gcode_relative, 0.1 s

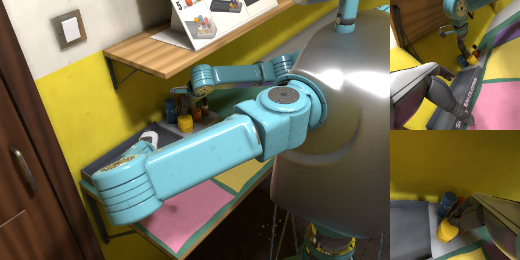R 566 10 102, 19 18 -97, 76 -65 3, 0, tips 14 48 122, 22 49 125, 5 49 123. L 459 244 118, 27 -26 -93, -68 63 -37, 96, tips 15 12 123, 21 -106 124, 4 -106 125. Base. Camera -217 738 813, 57 -57 -60, -75 -66 -9

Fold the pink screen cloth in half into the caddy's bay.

T1 G91 G1 X-3.4 Y1.3 Z0.9
T1 M100 (thumb) -1.0 -3.0 3.0
T1 M100 (index) 0.0 3.0 2.0
T1 M100 (middle) 0.5 1.5 1.6
T2 G91 G1 X-1.7 Y2.5 Z-2.0 A-0.3 B0.4 C0.5 S96.0
T2 M100 (thumb) 0.0 -1.0 1.0
T2 M100 (index) 0.0 2.0 1.0
T2 M100 (middle) 0.0 3.0 0.0
